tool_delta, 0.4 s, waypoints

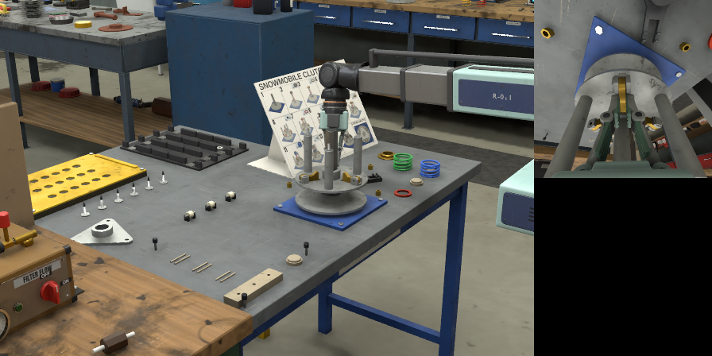R 162 684 1868, -5 96 -28, 99 1 -16, 8. Base. Camera 795, -1 36 93, 100 2 0

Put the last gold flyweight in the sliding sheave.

R503500503499504500492 B500500500
